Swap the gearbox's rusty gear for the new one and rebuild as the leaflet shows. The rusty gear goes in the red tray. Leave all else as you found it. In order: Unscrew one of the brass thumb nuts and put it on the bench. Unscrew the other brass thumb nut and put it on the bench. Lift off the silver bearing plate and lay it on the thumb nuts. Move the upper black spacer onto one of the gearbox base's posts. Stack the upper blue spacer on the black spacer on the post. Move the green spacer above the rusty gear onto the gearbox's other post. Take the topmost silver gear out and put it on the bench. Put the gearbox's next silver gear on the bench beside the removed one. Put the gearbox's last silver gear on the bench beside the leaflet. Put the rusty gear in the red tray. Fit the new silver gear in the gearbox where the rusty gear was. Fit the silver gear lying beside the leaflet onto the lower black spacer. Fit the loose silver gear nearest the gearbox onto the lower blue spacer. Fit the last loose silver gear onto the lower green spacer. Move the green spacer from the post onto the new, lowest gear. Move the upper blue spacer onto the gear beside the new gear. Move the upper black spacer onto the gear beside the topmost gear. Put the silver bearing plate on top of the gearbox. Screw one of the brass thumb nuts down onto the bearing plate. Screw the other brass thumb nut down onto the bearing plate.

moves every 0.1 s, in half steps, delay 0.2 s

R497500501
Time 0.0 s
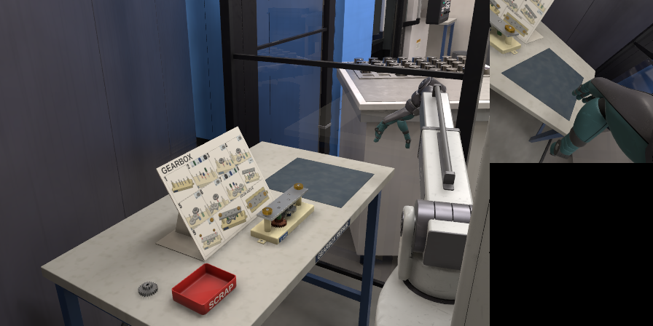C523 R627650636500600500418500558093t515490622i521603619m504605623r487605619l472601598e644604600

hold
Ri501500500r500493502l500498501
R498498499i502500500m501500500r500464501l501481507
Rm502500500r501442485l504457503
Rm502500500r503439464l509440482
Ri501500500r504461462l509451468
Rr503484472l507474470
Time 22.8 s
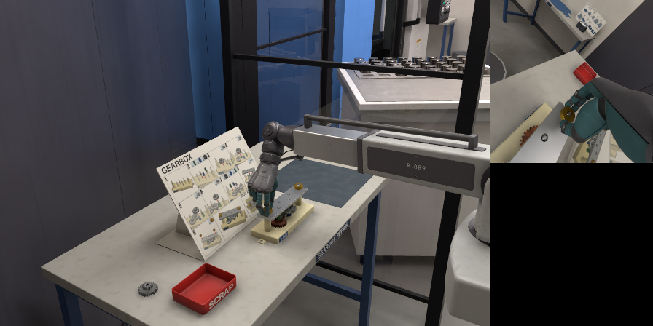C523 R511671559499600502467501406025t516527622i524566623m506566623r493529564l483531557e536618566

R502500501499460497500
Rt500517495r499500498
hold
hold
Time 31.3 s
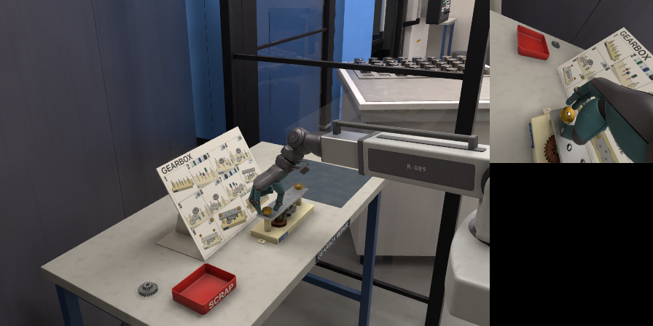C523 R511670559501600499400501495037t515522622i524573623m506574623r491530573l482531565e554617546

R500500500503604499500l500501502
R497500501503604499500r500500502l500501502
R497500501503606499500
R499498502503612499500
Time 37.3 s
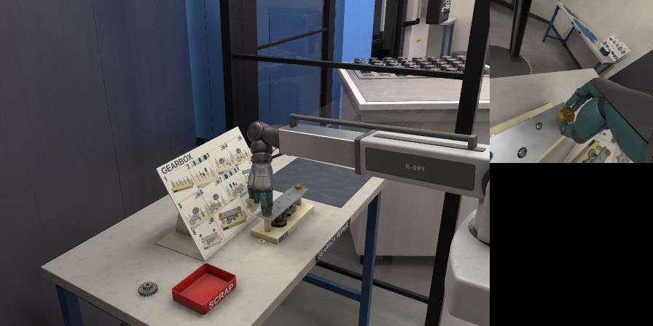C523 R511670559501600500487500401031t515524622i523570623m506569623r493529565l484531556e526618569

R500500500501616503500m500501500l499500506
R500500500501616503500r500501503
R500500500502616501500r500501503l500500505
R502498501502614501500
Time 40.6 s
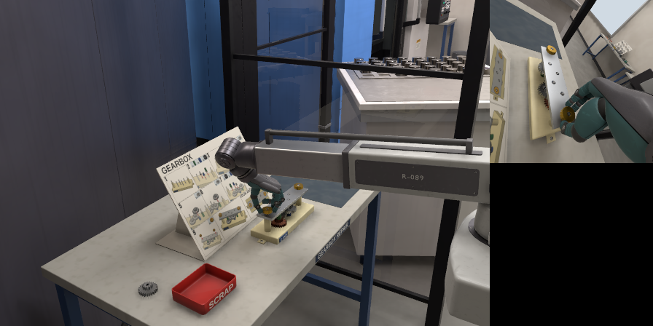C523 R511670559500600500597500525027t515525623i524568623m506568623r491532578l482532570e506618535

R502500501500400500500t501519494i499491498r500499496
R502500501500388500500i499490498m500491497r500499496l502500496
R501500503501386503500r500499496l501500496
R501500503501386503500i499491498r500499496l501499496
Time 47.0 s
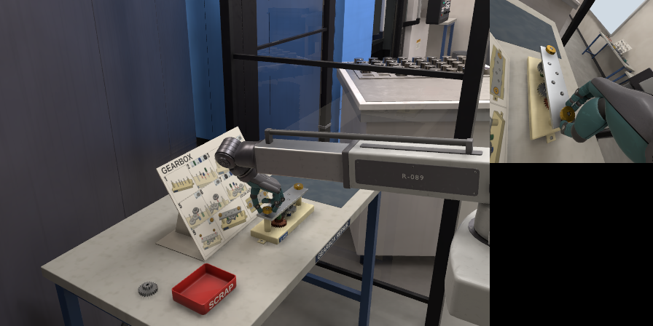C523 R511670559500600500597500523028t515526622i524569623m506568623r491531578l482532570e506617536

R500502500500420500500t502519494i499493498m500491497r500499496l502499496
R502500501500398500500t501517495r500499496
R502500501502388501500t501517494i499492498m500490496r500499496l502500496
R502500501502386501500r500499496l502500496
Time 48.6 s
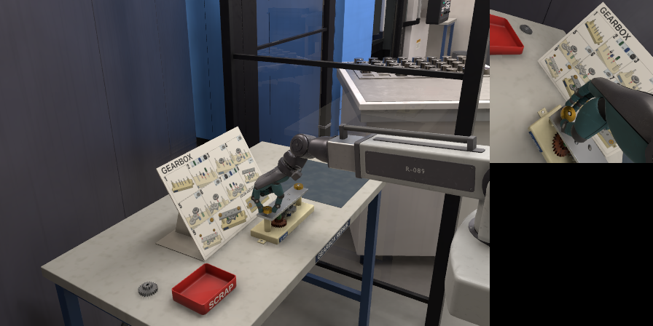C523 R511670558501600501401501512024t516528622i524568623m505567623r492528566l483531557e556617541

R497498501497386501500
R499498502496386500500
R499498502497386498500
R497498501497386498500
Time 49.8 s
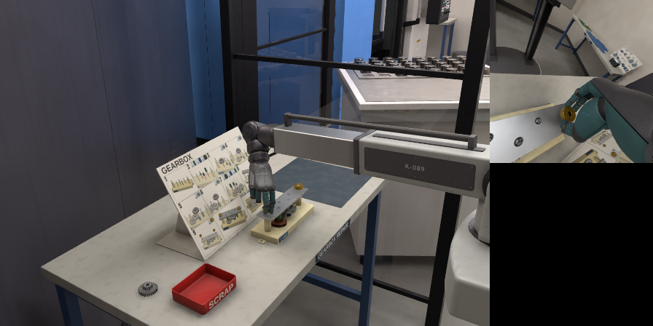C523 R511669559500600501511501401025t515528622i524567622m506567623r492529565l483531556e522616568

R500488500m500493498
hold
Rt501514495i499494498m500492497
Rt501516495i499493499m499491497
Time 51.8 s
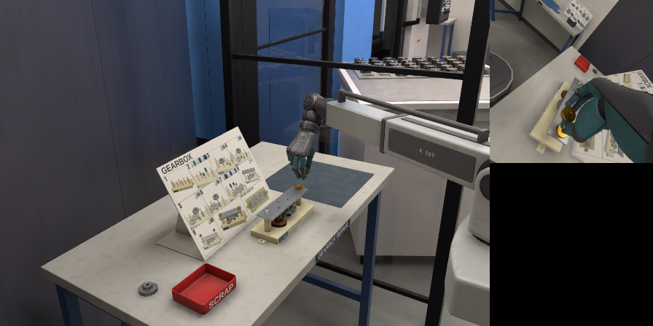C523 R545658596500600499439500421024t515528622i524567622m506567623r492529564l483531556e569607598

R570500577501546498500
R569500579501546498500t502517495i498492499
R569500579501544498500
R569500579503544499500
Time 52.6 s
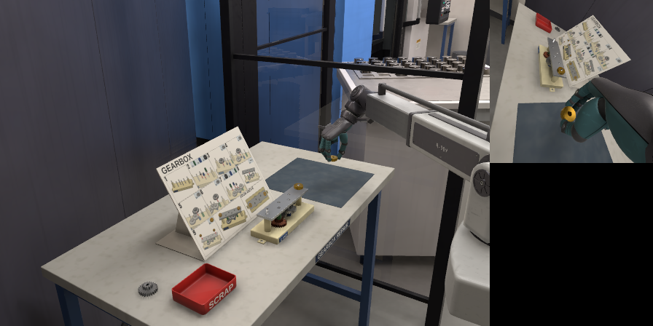C523 R575658630500600500403500476025t516528622i523567623m506567622r492529564l483531556e605607616

R554542562503536499500
R539564547501528498500
R524580531501518498500
R511588513
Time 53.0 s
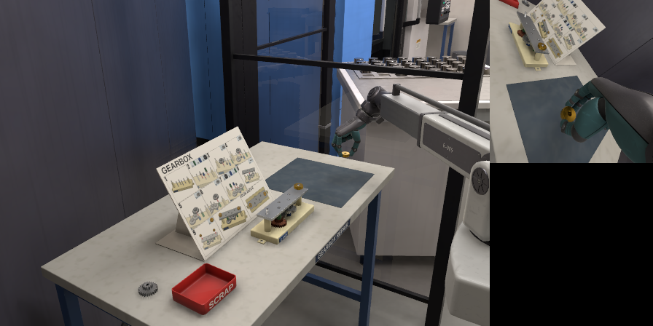C523 R589663645499600499400499506025t516528622i523567623m506567622r492529564l483531556e619612622

R502586504503502499500
R497574501
R496558500
R497534498
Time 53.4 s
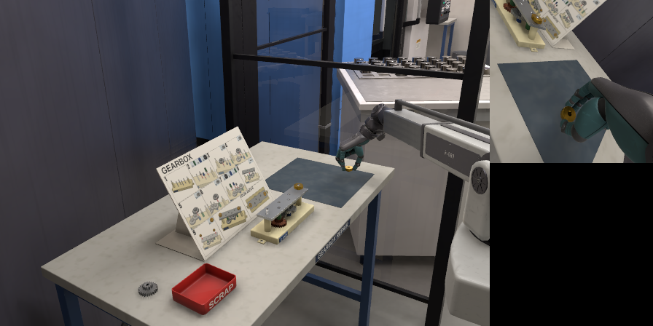C523 R593681649500600499401500514025t516528622i523567623m506567622r492529564l483531556e622627624

hold
R498502499
hold
hold
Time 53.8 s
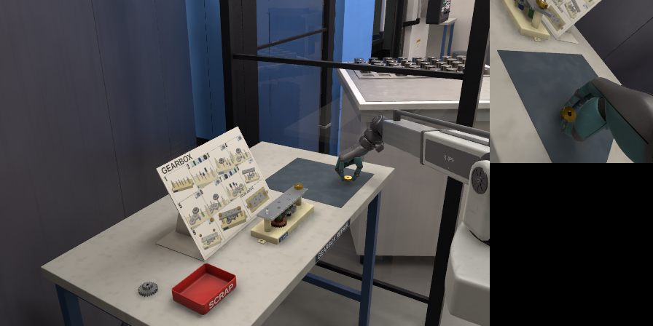C523 R593689649500600500401500514025t516528622i523567623m506567622r492529564l483531556e622634624

hold
hold
R497498498t500517494m501491497
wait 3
R497506501
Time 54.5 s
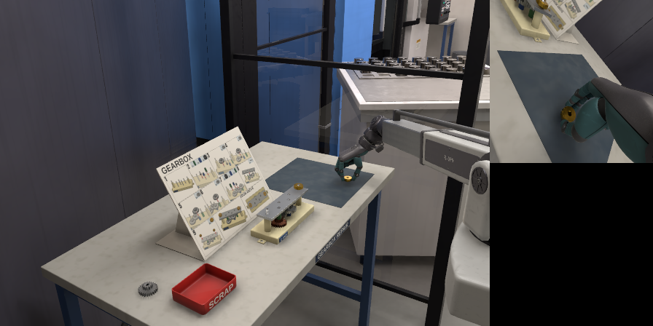C523 R592689648500600500401500514025t515528622i523567623m507567623r492529564l483531556e622634624

R497510501
R498512499
R498512499
hold
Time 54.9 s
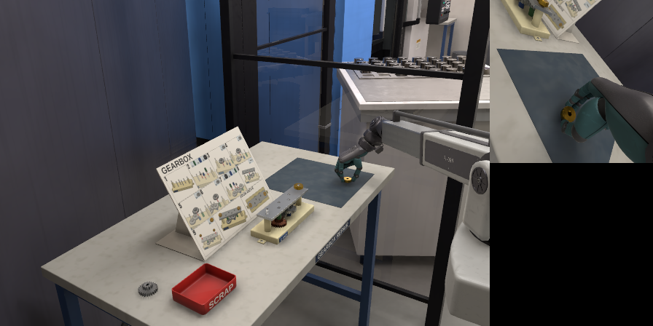C523 R592691649500600500401500514025t515528622i523567623m507568623r492529564l483531556e622635624

R497502501
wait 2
Rt501513496i499494498m499493498
Rt500504499i500498500m500498500r500500499
Rt500499500i500501500m500501500r500500501
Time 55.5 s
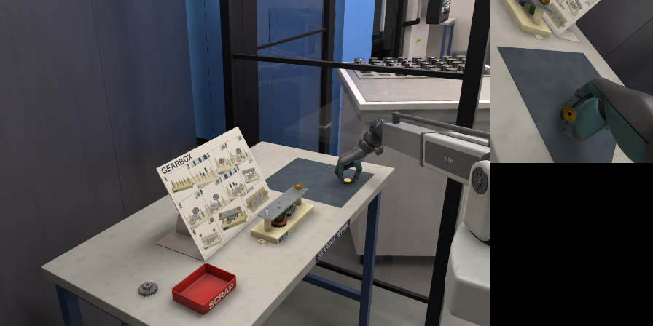C523 R592692648500600500401500514025t515528622i523567623m507567623r492529564l483531556e622637624

Rr499500500
Rt500499500i500501500m500501500r500500499
R500500500i500501500m500501500r500500499
Rt500497500i500503500m500503500
Rt500494500i500506500m500507500r500500503l500499504
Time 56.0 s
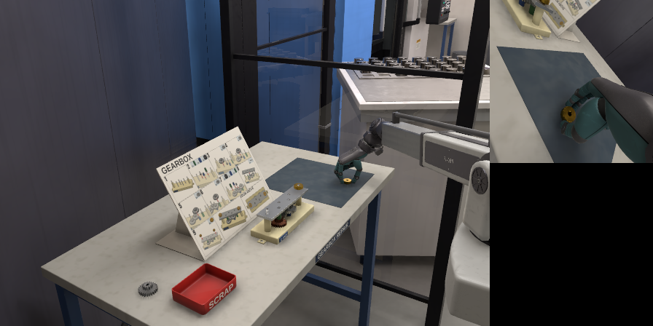C523 R592692648500600500401500514029t515526622i523569623m507569623r492529565l483531556e622637624

Rr499501507l499500505
Rm500503500r499501505l500500509
Rt500499500r499500503l500501505
Rr500501503l500501504
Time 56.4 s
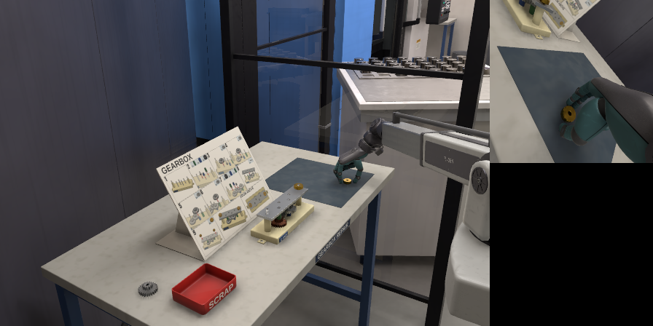C523 R592692649500600500401500514040t515521622i524575623m507576623r492529569l482531560e622637624

Rr500501503
Rr500501503l500501503
R498496499r500501503
R498478499r500501503l500501502
R497456501r500501503l500501502
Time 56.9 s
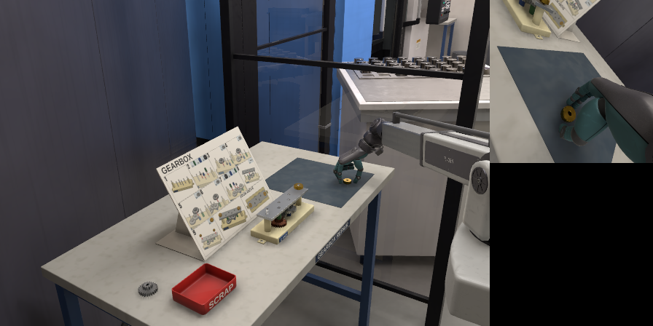C523 R592692648500600500401500514040t515520622i524575623m507576623r492530575l482532566e622637624

R497436501l500500504
R498420499
R496412495498506499500
R490412494498514499500
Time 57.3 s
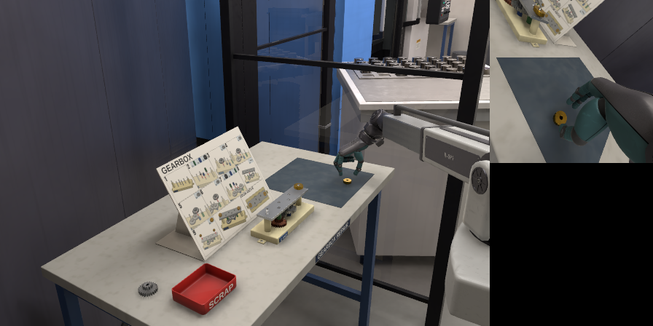C523 R592681649500600500401500514040t515520622i524575623m507576623r492532578l482532569e622629624

R478420482500532500500
R468430472500552500500
R455452459500574500500
R444474453500588500500
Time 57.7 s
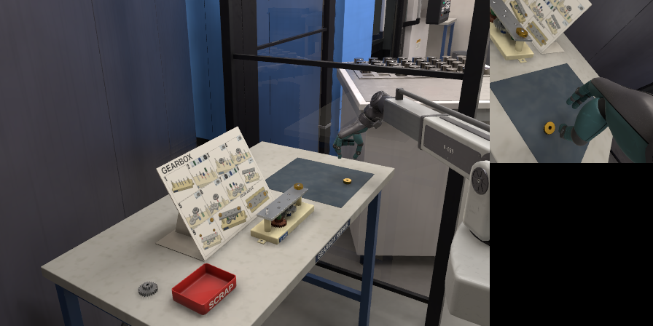C523 R589663646500600500405500531040t515520622i524575623m507576623r492532578l482532570e620613618

R441492446500596500500
R440498445501600498500
R437502446501602498500
R437502446501600498500
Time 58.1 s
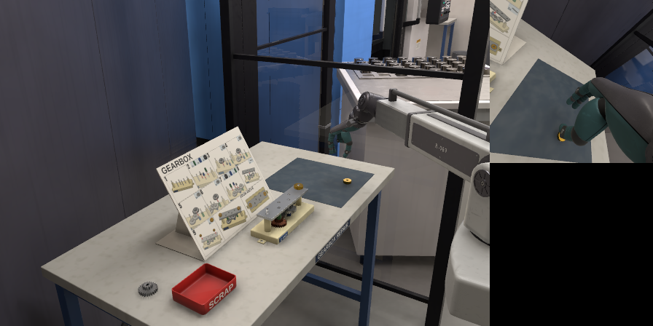C523 R579658636500600499444501583040t515520622i523575623m507576623r492532578l482532570e606607594

R437502446501602498500
R439502447501602498500
R438502449500602496500
R438502449499602497500
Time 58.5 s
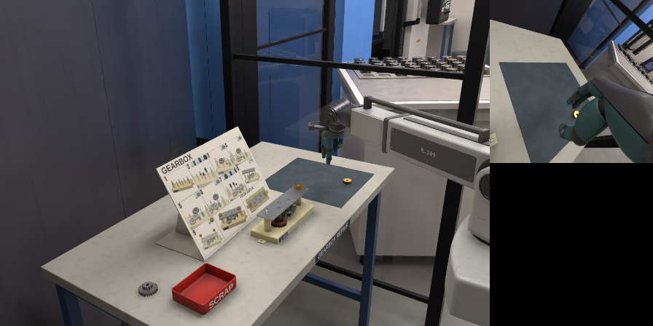C523 R566658624498600499514501599040t515520622i523575623m507576623r492532578l482532570e581607575

R439502447499602497500
R439502447498602496500
R439502447497602498500
R440502448497598498500
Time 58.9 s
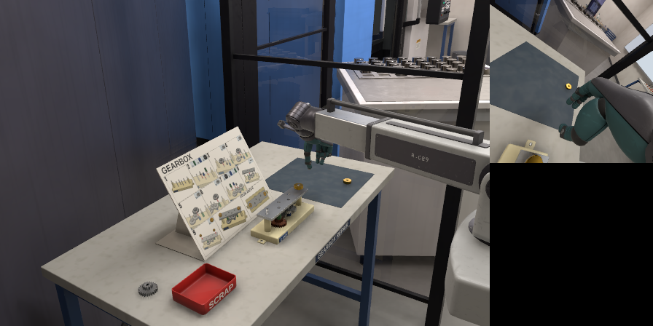C523 R553658613499600501578500563040t515520622i523575623m507576623r492532578l482532570e553607571

R445508451494584499500
R452518460494566499500
R470532475496544500500
R487540490496524500500
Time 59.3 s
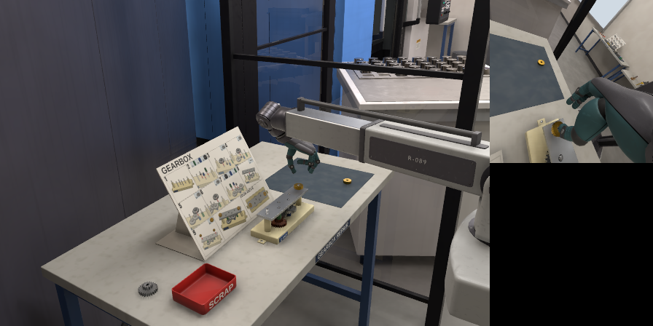C523 R542659602499600502600501502040t515520622i523575623m507576623r492532578l482532570e532608577

R497528498497510501500
R499510502
R499502502498500499500
hold
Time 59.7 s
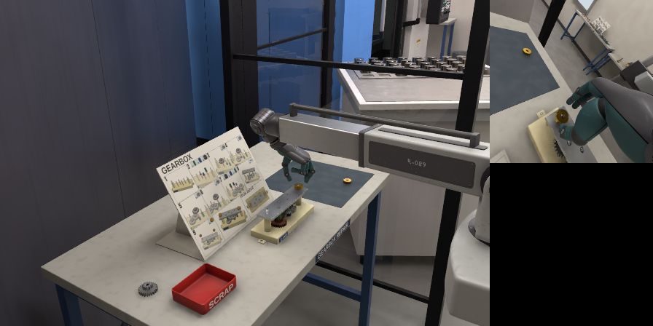C523 R539665600500600501599500486040t515520622i523575623m507576623r492532578l482532570e527613581

hold
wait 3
R502502501
hold
hold
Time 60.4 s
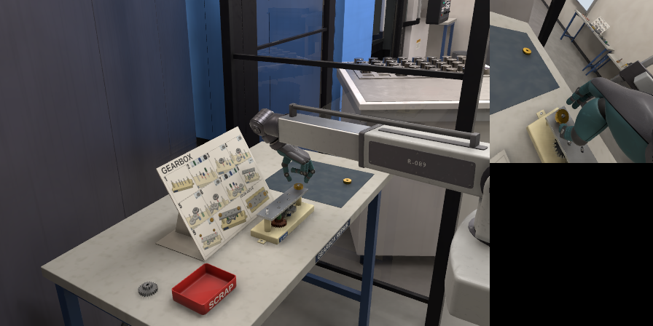C523 R539665600500600500599500486040t515520622i523575623m507576623r492532578l482532570e527613581

hold
R500510500500504500500
R502522501500506500500
R501526503
R501522503500502500500
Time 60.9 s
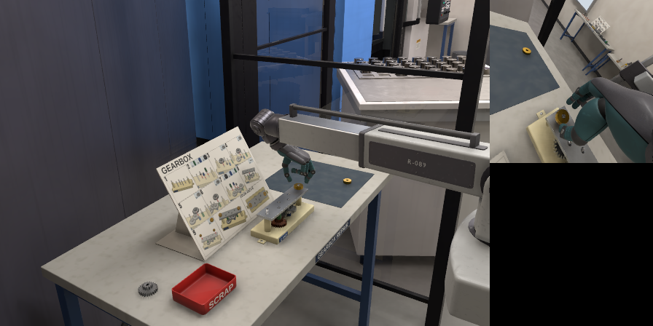C523 R539666600500600500599500485040t515520622i523575623m507576623r492532578l482532570e527614581

R500514500
hold
hold
hold
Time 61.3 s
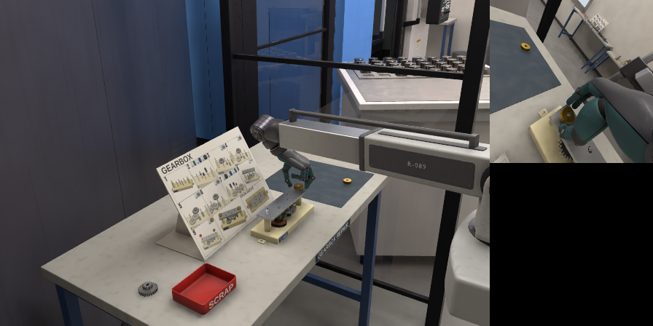C523 R539671600500600500599500483040t515520622i523575623m507576623r492532578l482532570e527618582

R499500502500498500500t500504500i500495500m500496500
R499500502500496500500t500505500i500494500m500494500
R500500500500496500500t500505500i500494500m500494500
R500500500500496500500t500504500i500494500m500494500
R500500500500496500500t500504500i500494500m500494500
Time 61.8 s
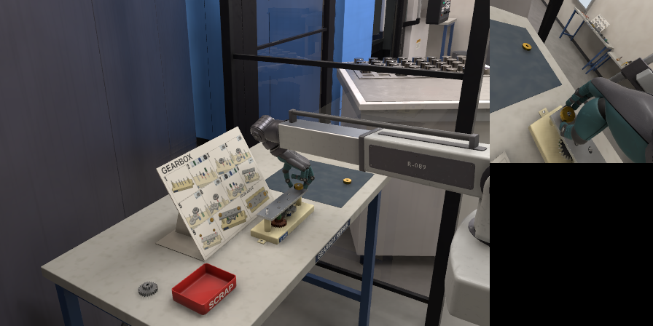C523 R539671600500600500599500485032t515524622i523570623m507571623r492532578l482532570e527618582

R499500502500496500500t500504500i500497500m500499500
R499500502500496500500t500505498i500496499m499497498
R499500502500496500500t501514496i499491498m499492497r500499496l501500497
R499500502500496500500t502522492i498487497m499487495l502499496
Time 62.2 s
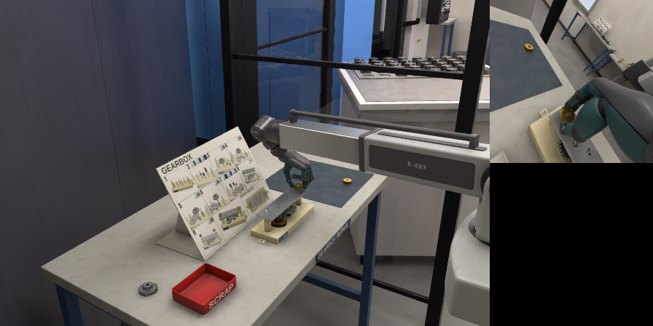C523 R539671600500600500599500488027t515526622i524568624m507569624r492532578l482532570e527618581

R499500502500496500500t503523491i498486496m500487495r500499496
R500500500500496500500t503524491i498485496m500487495r500499496l502499496
R500498500500496500500r500499496l501499496
R499498502500496500500i498486497r500499496l501499496
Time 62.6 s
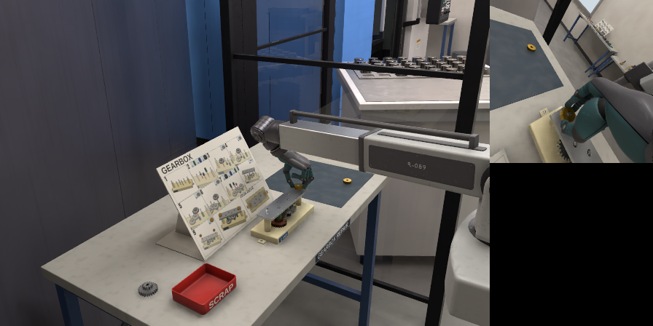C523 R539671600500600500600500490024t515528621i524566623m506567623r492531575l483531566e527618580

R499500502500492500500r500499496l501499496
R499500502500472500500r500499496l501500497
R499500502500448500500
R499500502500420500500r500499496l500501498
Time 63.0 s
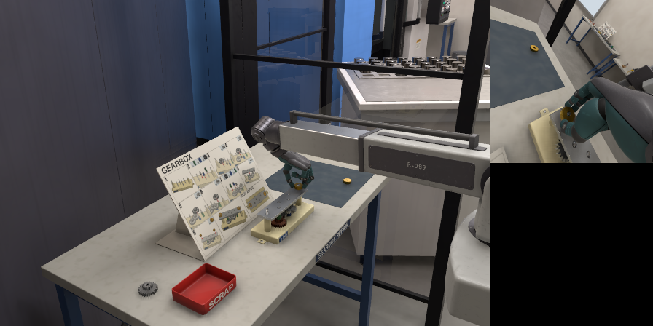C523 R539671600500600500600500496024t515528622i524566623m506567623r492529570l484530561e527618579

R499500502501398503500
R500500500502388501500t502523491r500500496l500501498
R500500500502386501500
R499500502500386500500
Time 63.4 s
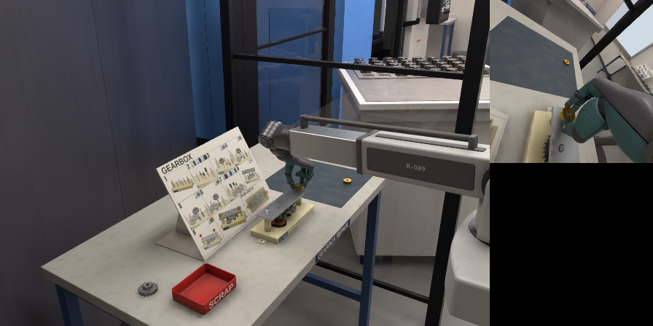C523 R539671600499600499583501556024t515527622i524566623m506567623r492528567l483531558e533618566

R499500502502388501500r500500497
R500500500501386503500
R500500500501386503500
R499500502501390503500
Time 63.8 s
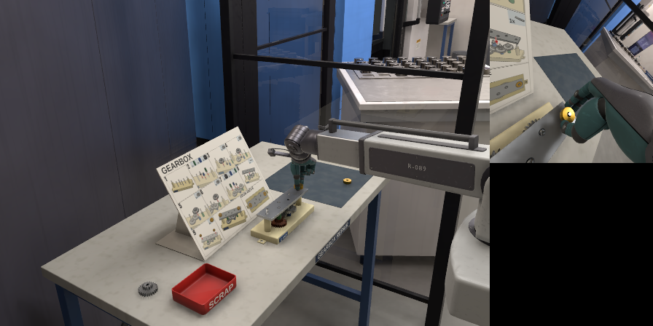C523 R539671600501600500514500599024t515527622i524566623m506567623r492529565l483531557e552618554

R499500502499396502500
R501500503499394502500
R501500503498392503500
R499500502498390503500
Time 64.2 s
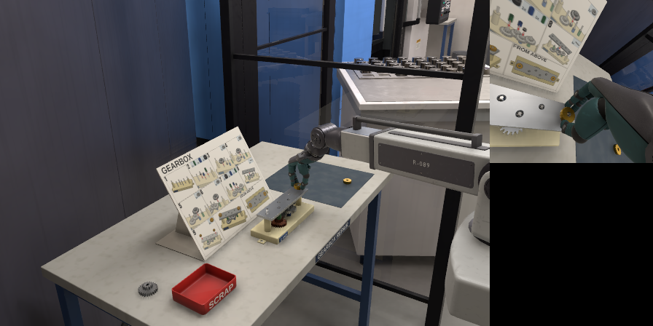C523 R539671600502600500439501579024t515527622i524566623m506566623r492529564l483531557e570617557

R499498502496388502500
R499498502496386502500
R499498502496384502500
R499498502497384501500
